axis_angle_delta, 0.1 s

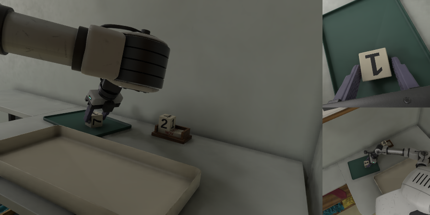R 753 180 37, 8 56 -82, 99 -15 -1, 55. Base. Camera 203 -515 299, 78 58 -23, 61 -79 10

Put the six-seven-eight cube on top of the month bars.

position: -0.1 -0.4 1.0
base: 0.0 0.0 0.0
